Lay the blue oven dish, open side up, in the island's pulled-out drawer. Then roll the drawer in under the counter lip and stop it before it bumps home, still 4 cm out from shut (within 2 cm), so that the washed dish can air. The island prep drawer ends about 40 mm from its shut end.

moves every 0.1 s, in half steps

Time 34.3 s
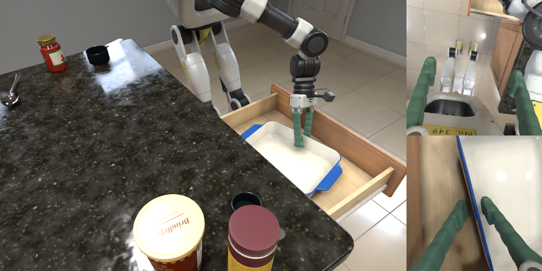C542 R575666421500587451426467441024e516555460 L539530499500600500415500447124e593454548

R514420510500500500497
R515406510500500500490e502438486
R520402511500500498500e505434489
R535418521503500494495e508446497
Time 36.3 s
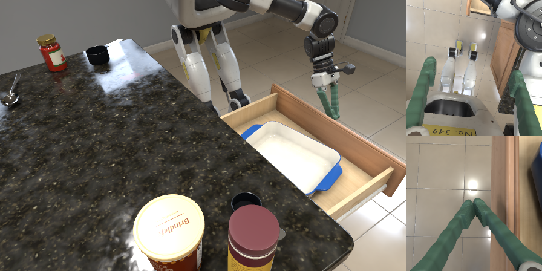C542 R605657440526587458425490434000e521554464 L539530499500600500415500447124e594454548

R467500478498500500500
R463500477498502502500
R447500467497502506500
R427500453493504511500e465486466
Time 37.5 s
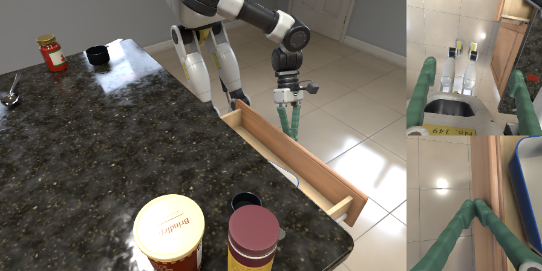C542 R561657413505584447425468442000e499549446 L539530499500600500415500447124e594454548

R412498445492502513500e457490478
R412498445492504513500e459490479
R417500451495504511500e457492478
R423498454497502506500e453490478
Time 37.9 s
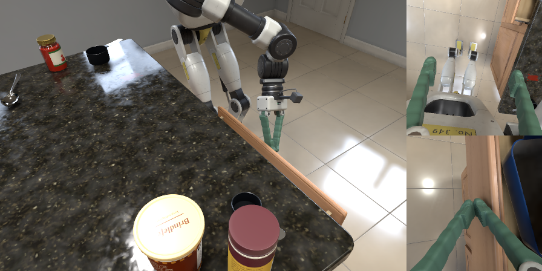C542 R544657403498582443427460445000e490547441 L539530499500600500415500447124e594454548

R434498460499502504500
R443498465
R454500470
R460500475
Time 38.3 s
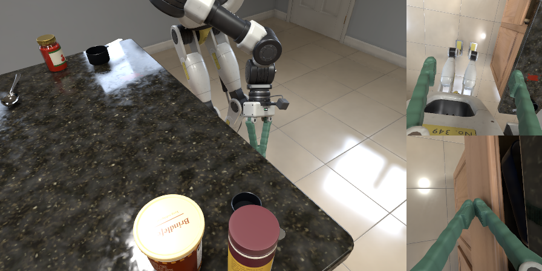C542 R533657397497582443427459445000e480546437 L539530499500600500415500447124e594454548

R471500482
R478500487
hold
hold
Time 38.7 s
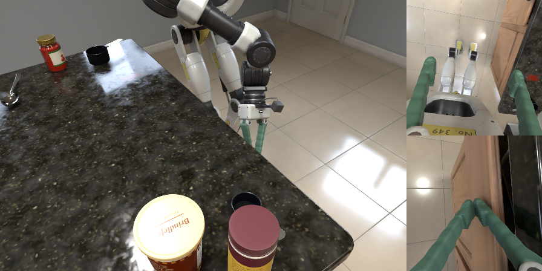C542 R530657395497582443427459445000e476545436 L539530499500600500415500447124e594454548

hold
R515496510500500500510e521496505
R535490523500500500537
R562478538502498498500
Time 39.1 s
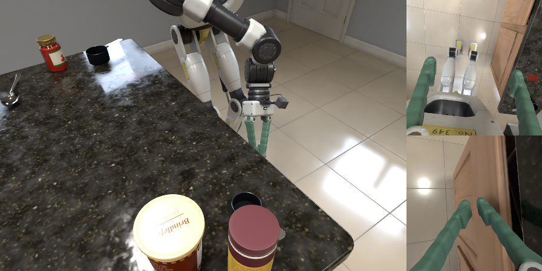C542 R535655398497582443427459445017e480544437 L538530499500600500415500447124e593454548

R573470547503498495540
R575458546505498491540e538480509
R568456541507496489540e525474505
R550462530505496489527e514478502
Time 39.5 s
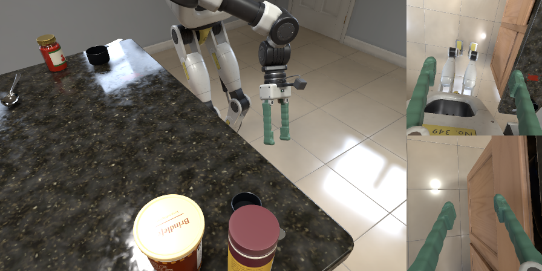C542 R550647407504584446426466442074e487541439 L539530499500600500415500447124e593454548

R533476520503498492500
R517488510
R506496501
hold
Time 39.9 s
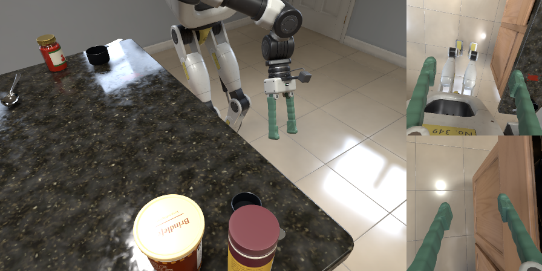C542 R554644409507584447425469441079e488539439 L539530499500600500415500447124e594454548

hold
hold
hold
hold
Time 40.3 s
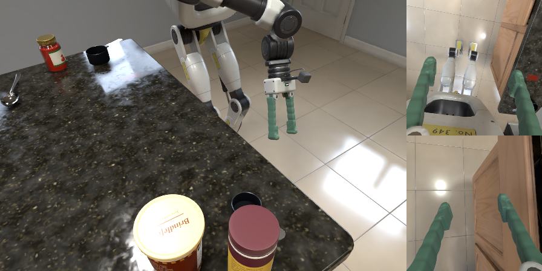C542 R553644409507584447425469441079e488539439 L539530499500600500415500447124e594454548

hold
hold
hold
hold
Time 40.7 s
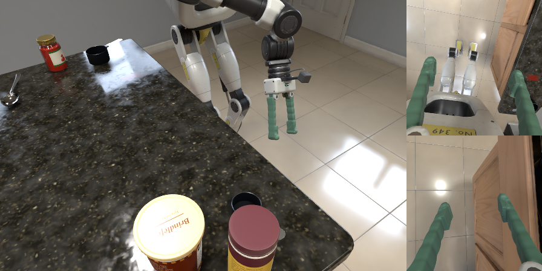C542 R553644409507584447425469441079e488539439 L539530499500600500415500447124e594454548

done
